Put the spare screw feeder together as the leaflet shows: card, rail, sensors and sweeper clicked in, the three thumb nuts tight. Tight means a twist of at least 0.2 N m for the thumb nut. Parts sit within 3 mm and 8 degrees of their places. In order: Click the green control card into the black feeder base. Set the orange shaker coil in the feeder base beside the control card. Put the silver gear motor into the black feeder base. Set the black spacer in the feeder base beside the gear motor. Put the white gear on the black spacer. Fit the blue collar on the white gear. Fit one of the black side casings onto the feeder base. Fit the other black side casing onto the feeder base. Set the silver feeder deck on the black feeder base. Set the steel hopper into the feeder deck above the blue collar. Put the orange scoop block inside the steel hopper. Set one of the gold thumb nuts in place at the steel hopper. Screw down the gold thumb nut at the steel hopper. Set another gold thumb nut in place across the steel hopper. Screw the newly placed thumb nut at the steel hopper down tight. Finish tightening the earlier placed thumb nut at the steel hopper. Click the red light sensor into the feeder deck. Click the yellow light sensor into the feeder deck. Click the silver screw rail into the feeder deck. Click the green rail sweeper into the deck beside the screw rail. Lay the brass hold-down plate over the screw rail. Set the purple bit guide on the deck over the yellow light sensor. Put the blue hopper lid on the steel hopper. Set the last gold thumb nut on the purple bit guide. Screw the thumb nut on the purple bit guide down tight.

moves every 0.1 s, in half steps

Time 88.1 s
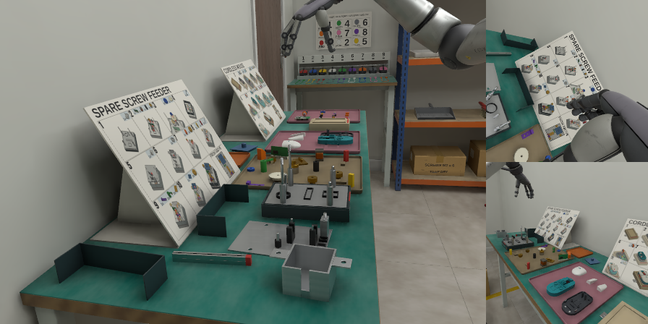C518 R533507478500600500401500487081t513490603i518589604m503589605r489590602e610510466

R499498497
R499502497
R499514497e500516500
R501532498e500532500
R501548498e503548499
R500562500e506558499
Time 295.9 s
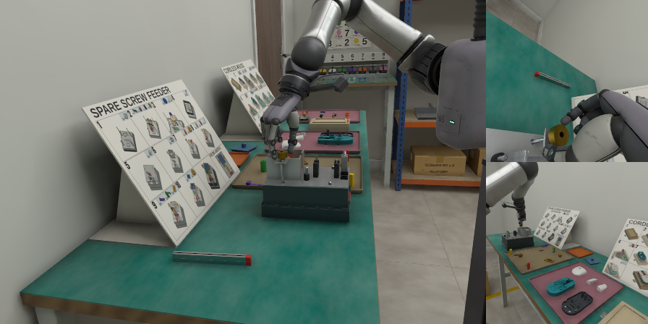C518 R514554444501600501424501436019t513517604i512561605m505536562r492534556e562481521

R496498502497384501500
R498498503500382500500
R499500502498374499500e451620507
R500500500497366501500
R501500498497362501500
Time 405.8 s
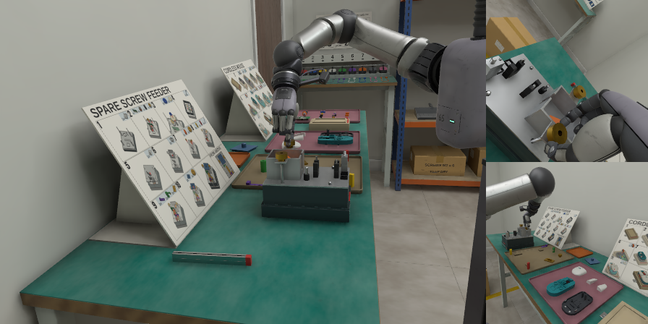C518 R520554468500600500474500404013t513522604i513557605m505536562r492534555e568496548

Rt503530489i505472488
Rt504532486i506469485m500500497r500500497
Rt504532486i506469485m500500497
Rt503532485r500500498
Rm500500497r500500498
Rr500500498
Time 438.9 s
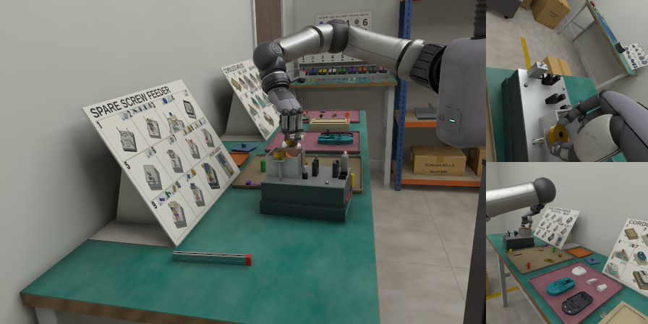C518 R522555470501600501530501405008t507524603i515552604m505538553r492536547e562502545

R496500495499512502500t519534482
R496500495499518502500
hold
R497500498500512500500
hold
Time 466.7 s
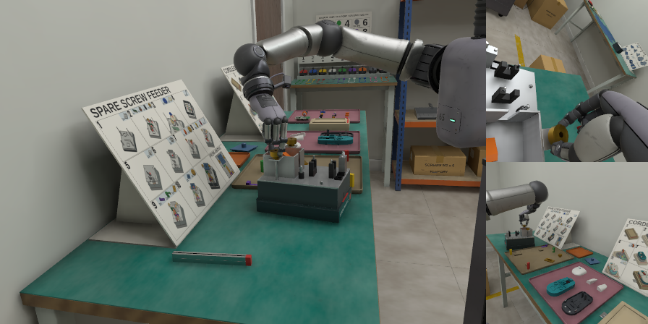C518 R512554450501600500532500405008t507525603i514553605m506538553r492536547e551503524

hold
hold
R498500499501510503500t514533484
R498500499502518501500
R498500499502518501500
hold
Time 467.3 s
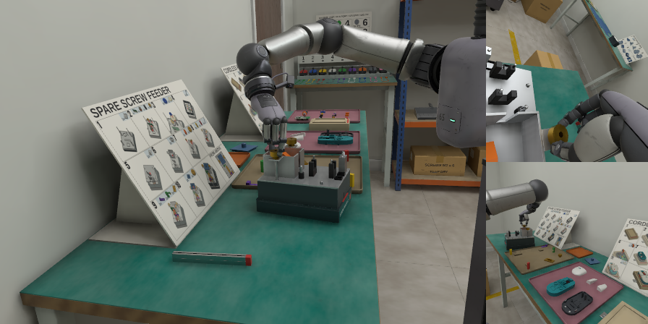C518 R511554450500600500525500403008t507525604i514553605m506538553r492536547e552501526

Rt515534483i506469483
hold
hold
R500500500500512500500
R500500500500520500500
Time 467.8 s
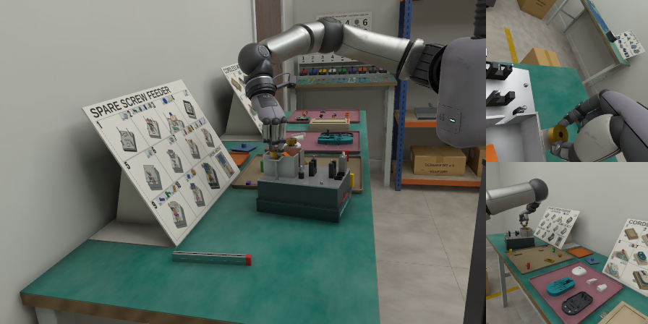C518 R511554450500600501520500402008t507525604i514553605m506538553r492536547e552501526

Rt517534482
R500500500500512500500
hold
hold
hold
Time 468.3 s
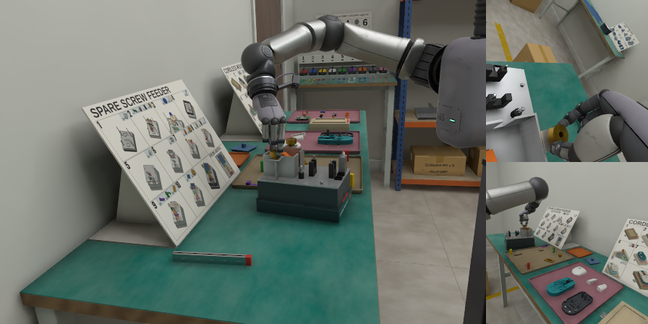C518 R511554450500600500514500401008t507525604i514553605m506538553r492536547e553500527

R500500500500512500500
R500500500500520500500t518534482i506470484
hold
R500500500502512501500
hold
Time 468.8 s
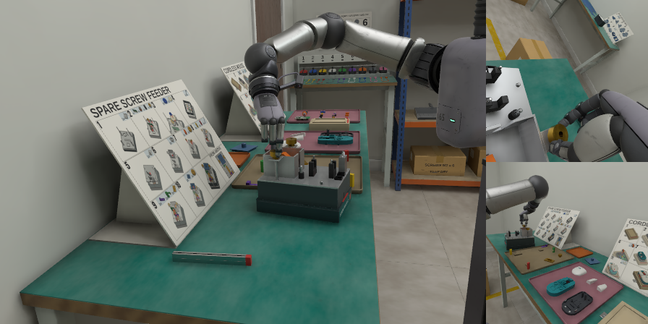C518 R511554450500600500506500400009t509525604i514553605m506538553r492536547e554498528

hold
Rt517535481
hold
R502500501500502500500
hold
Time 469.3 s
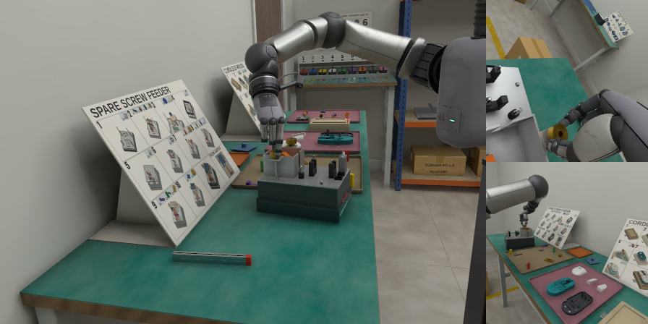C518 R511554450500600501506501400009t513524604i513553605m506538553r492536547e554498528

hold
R500500500500512500500
R500500500500520500500
R500498500500520500500
hold
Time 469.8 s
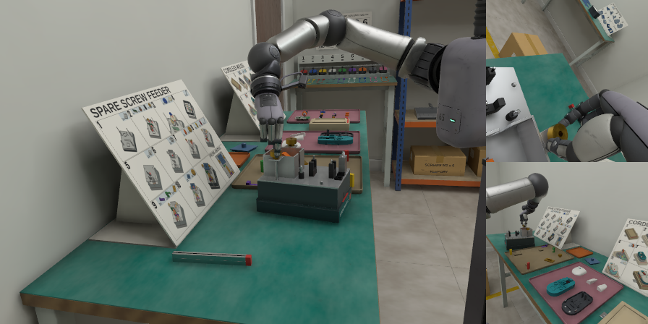C518 R511554450500600500498500400009t513524604i513553605m506538553r492536547e555497529

hold
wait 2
Rt511527489i504476490
Rt504510498i501491498
Rt500499500i500501500
R500500500t500498500i500502500
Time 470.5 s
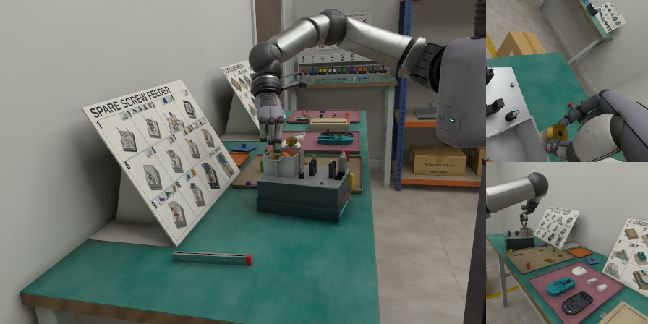C518 R511554450500600500497500400012t512523605i513556606m506538553r492536547e555496529

Rt501497500i500503500
Rt501496500i500503500
Rt501493500i500506500m500499504r500499504
Rt500495500m500500505r500498505
Rt499498500i499502500m500500505r500498506
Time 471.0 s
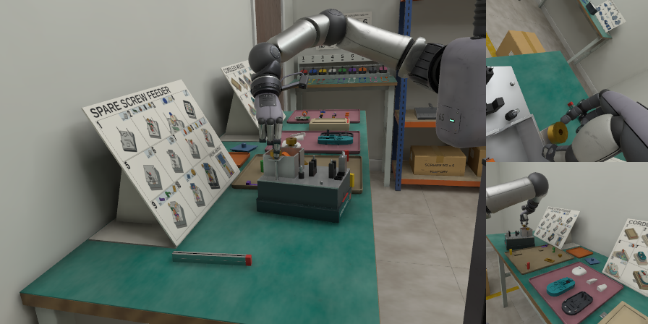C518 R511555450500600500496500400021t513517604i513563606m506537557r492534551e555496529

Rm500500505r500499504
Rm500499504r500500503
Rm500499504
hold
Rr500500501
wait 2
R504480500
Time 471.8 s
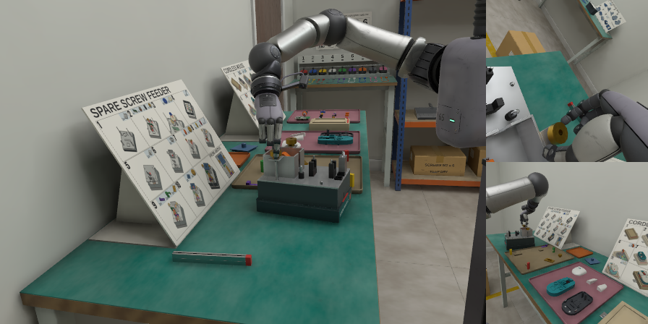C518 R511555450500600500496500400020t512517604i512562606m506536562r492534555e555496529

R507462507500498500500t500504500i500496500
R520448524500496500500t501509499i501490498m500500499r500500499e521488530
R537446547500492500500t500503500i500497500m499500500r500501500
R557466574500488500500r500500501
R571488597500486500500r500500501
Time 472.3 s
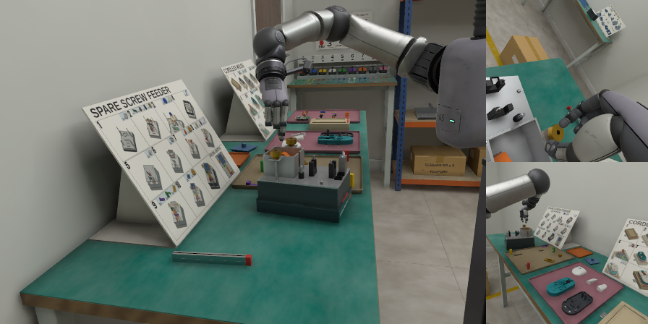C518 R514547454500600500499500400012t513522604i513556605m505536562r492534555e560494536

R582510610500482500500i500501500
R586524615500480500500
R588530615500478500500
R588534615501476498500
R588534615501476498500
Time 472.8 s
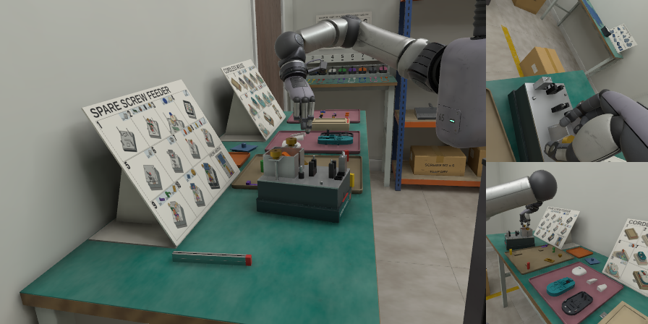C518 R532550479499600500513500401014t513521604i513558605m505536562r492534556e575501557

R587534616501474498500
R587534616501474498500
R587536616501474498500
R587536616501476498500
R587536616501478498500
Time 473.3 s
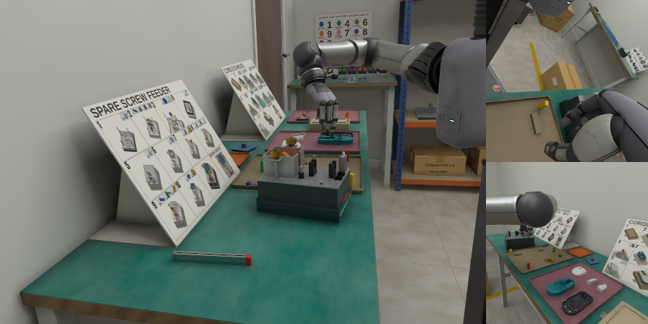C518 R549557503499600499530500404014t513521604i513558605m505536562r492534556e597518571

R585538613503480499500e620612516
R579542607503482499500e610600501
R567548589503486499500e595578491
R552550571501488498500
R535548546
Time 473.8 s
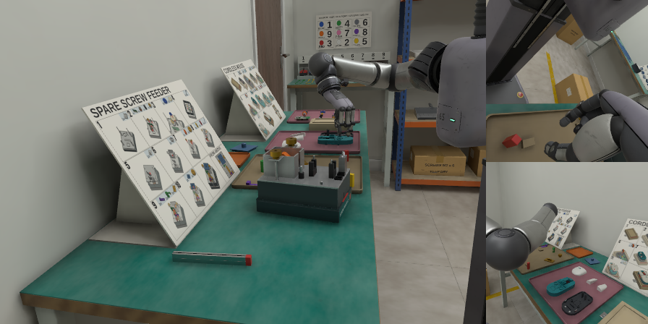C518 R563565522499600499540500408014t513521604i513558605m505536562r492534556e618538572

R521544527
R510530514
hold
R502506501
hold
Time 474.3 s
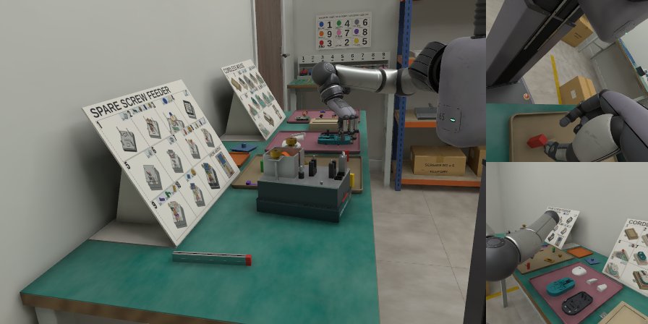C518 R567572527500600499542500409014t513521604i513558605m505536562r492534556e623541571

hold
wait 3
R497500498
hold
hold
hold
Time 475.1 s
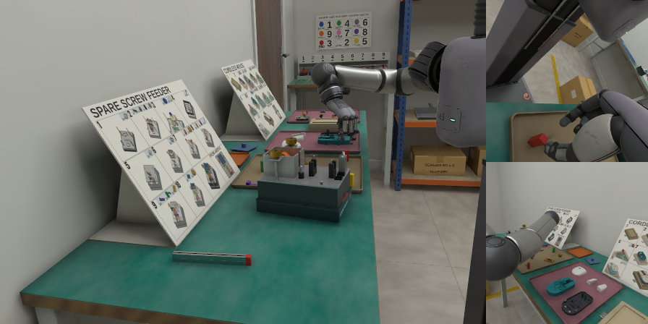C518 R567572527500600499542500409014t513521604i513558605m505536562r492534556e622540571

R499498497
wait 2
R499514497
R499528497501502498500
R499536497501504498500
R499534497
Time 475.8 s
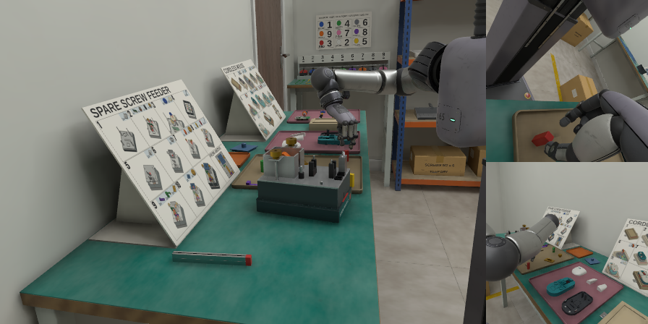C518 R567576527500600500541500409014t513521604i513558605m505536562r492534556e623540571

R499528497502504501500
R499522497502504501500
R499516497
R499512497
R499508497
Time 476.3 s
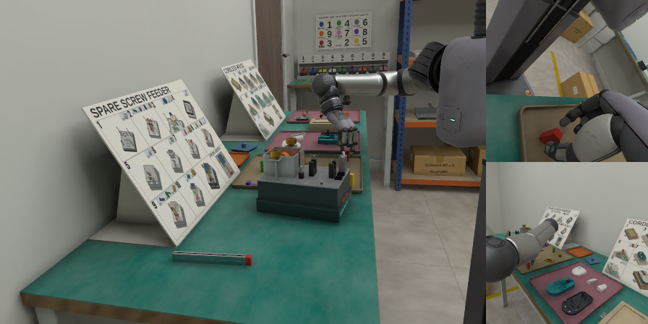C518 R567580527500600500539500408014t513521604i513558605m505536562r492534556e624541571

hold
hold
Rt500505500i500495500
hold
Rt500505500i500494500
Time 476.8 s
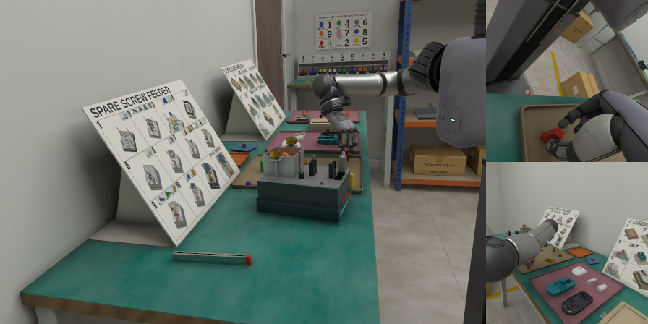C518 R567581527500600500539500408009t513524605i513555606m505536562r492534556e624541571

Rt500505500i500494500
Rt500504500i500494500
Rt500504500i501494500
Rt500505500i501494500
Rt500502499i501497499r500500499
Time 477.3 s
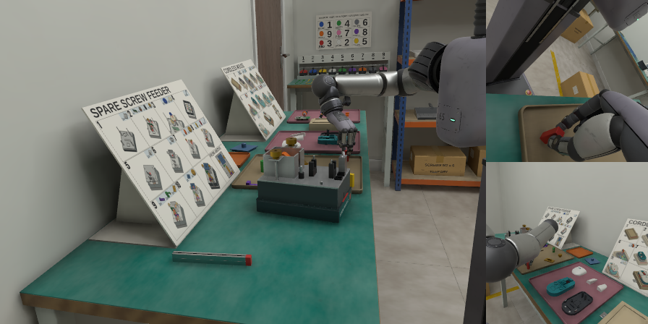C518 R567581527500600500539500408002t513528605i513548606m505536562r492534556e624541571

Rt501504498i501495497m501500498r500500498
Rm501500497r500500497
Rt501509498i501492497
Rm500500497r500500498
hold
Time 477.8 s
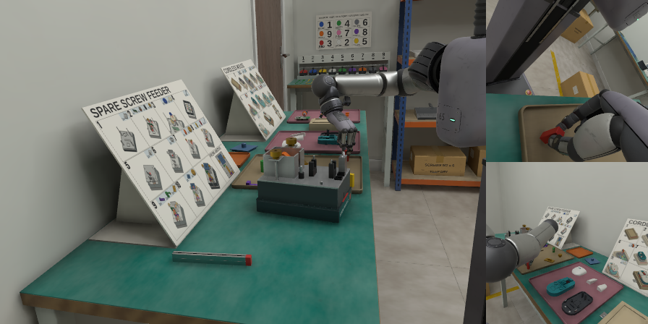C518 R567581527500600500539500408000t513529605i514547606m506536559r492534553e624541571

hold
Ri501492498r500501498
hold
hold
R496488495500502500500
R493478489500504500500
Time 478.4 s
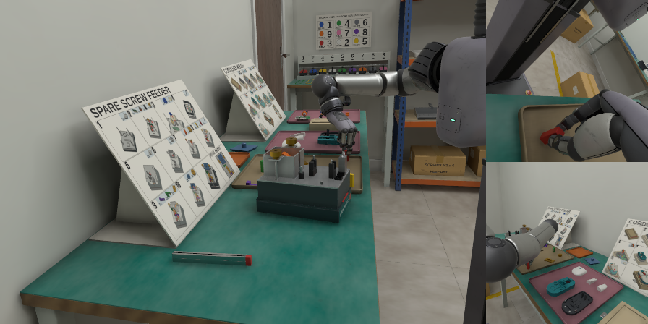C518 R566580527500600500539500408000t513529605i513547606m505536558r492535551e624541571

R485470472500506500500
R477466455501510503500
R464460430501514503500
R453454409501520506500
R448448392501526506500
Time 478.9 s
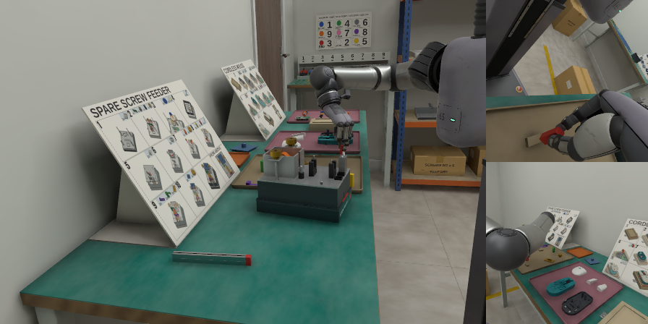C518 R561573517498600501532502405000t513529605i513547606m505536558r492535551e615535573

R445444380502532508500
R448442373501538510500
R451442368501542510500
R457440366503544511500
R460438364503546511500
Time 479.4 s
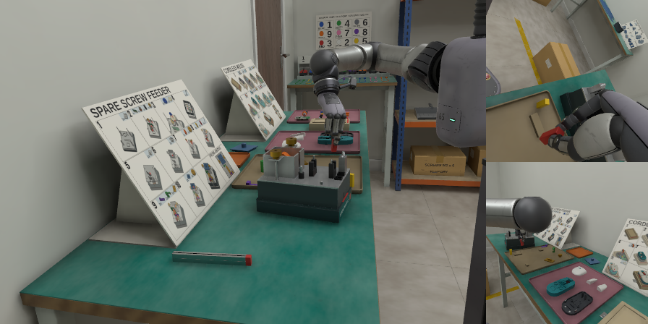C518 R550562493493600505507506400000t513529605i513547606m505536558r492535551e595517571

R466438363504546512500
R471438361504546512500
R478438359504546509500
R483438357504544509500e434366369
R489450356505542508500e447376351
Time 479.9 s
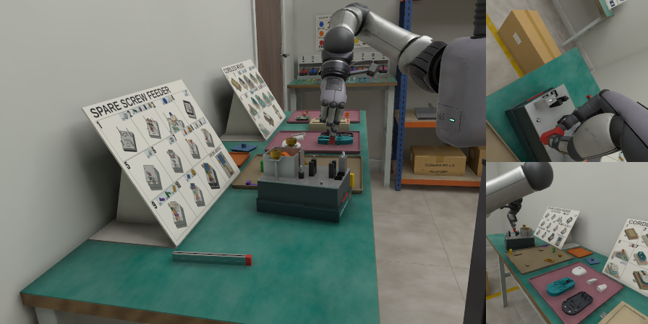C518 R544551469490599512478509403000t513529605i513547606m505536558r492535551e577489552

R495468358505538508500e458394341
R500504380503532507500
R503538409503526507500
R502556444502518504500
R500556469501512503500
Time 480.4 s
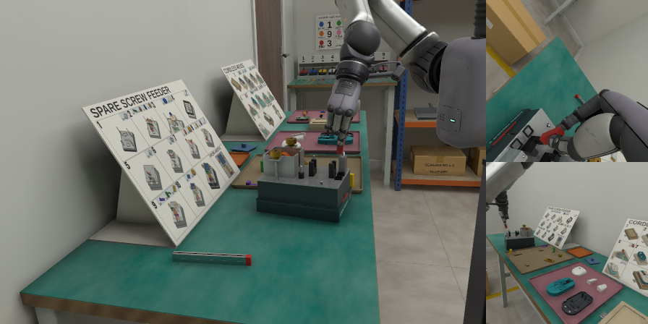C518 R543550445489598518455512412000t513529605i513547606m505536558r492535551e570473524

R500548486
R502538494
R501530498
R501522498
hold
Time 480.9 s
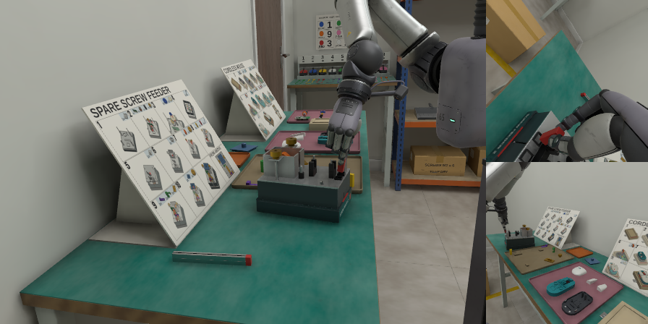C518 R543559443489598519452511413000t513529605i513547606m505536558r492535551e568473518

R501506498
hold
hold
hold
R500500500499498502500
R497502501497494501500e493510515
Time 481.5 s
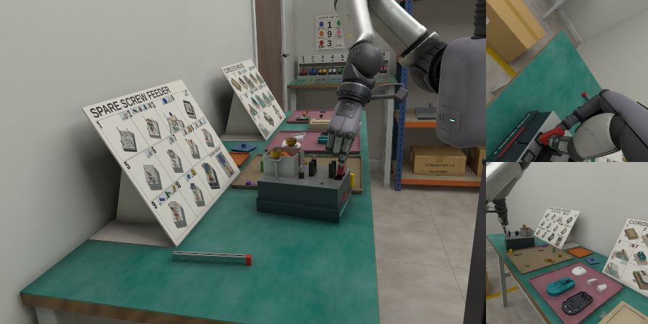C518 R543560443488598518452511413000t513529605i513547606m505536558r492535551e568473517

R496502502494490501500
R496504502494490501500
hold
R500506500
R501504498500498500500
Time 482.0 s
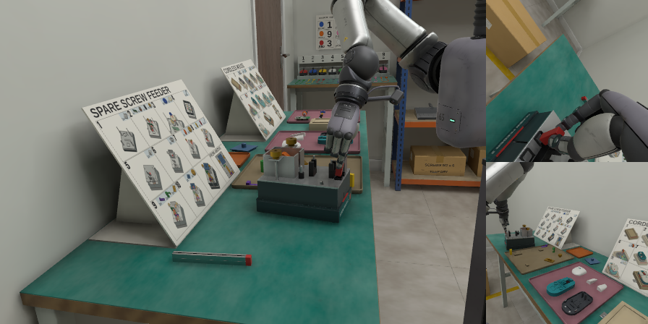C518 R543561443487598515456508410000t513529605i513547606m505536558r492535551e566475520

R501504498
R501504498
hold
R501502498
R502502497t500507498i501491497
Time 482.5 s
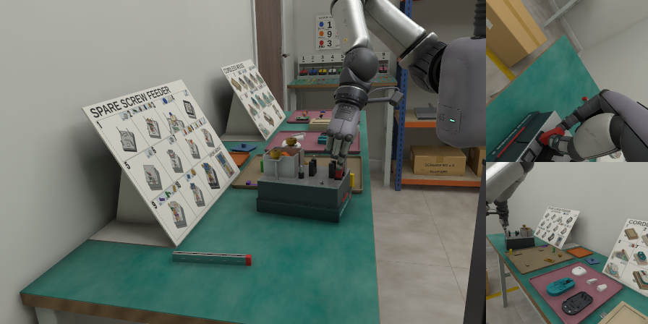C518 R543561443487598515457508410000t513529605i513547606m505536558r492535551e566475520

hold
R503500495
hold
R502500497
R501502498
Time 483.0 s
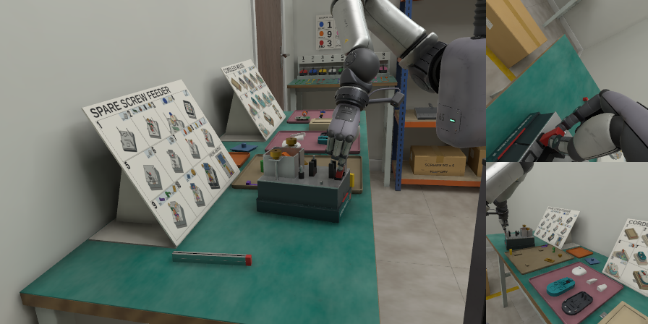C518 R543562442487598515457508410000t512529605i513547606m505536558r492535551e566475519

R500502500
R499502502495500497500
R497502505487500494500
R496500507484498492500
R497500508480498490500
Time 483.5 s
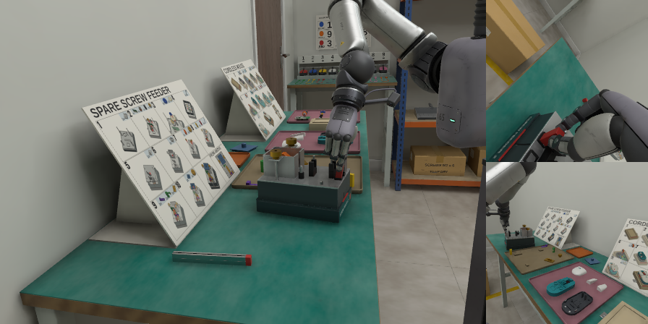C518 R543562443490599510457505410000t512529605i513547606m505536558r492535551e565477522

R497500508480498490500
R496500507479500492500
R496500507479500492500
R496500507482498491500
R498500503487498494500
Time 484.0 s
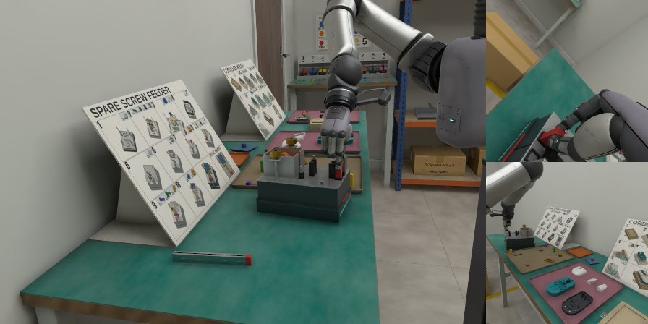C518 R542562444497600495458494409000t512529605i513547606m505536558r492535551e565482531

R499502502
R501504498497500498500
R501504498
R501504498t501507499i501492498
hold
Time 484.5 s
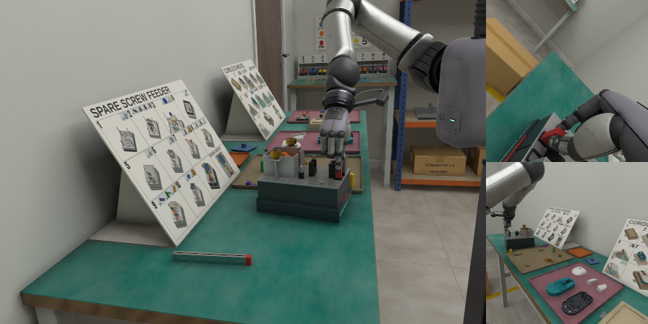C518 R542563445498600492458492410000t512529605i513547606m505536558r492535551e565483532

hold
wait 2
Re491520511
Re483546527
Re477568537
Re474582541
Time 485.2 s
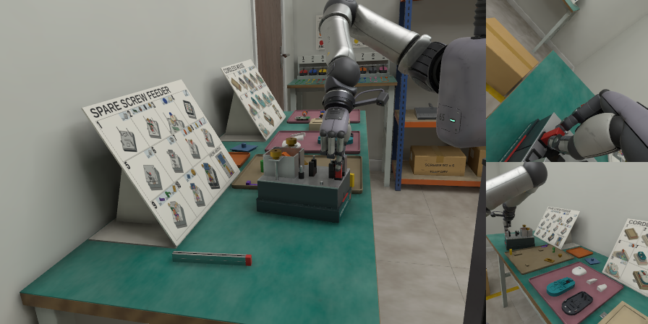C518 R542563444498600492458492410000t512528606i513546606m505536558r492535551e563489536

Re475590536
Re479590534
Rt502508498i501493498e482588529
Re484588521
Re489572517
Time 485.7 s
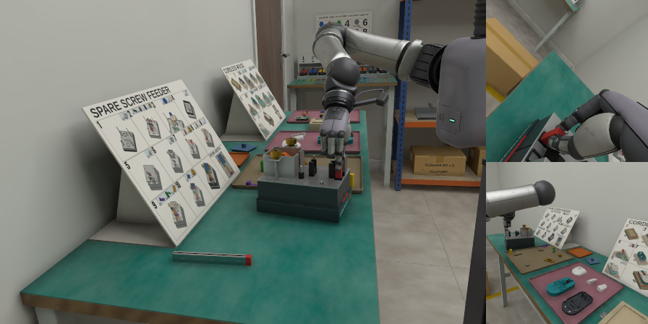C518 R542563444498600493458492409000t513529605i513547606m505536558r492535551e559506542

hold
hold
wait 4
R501500498t501506498i501495498
Rt500502500i500498500
Rt500499500i500501500
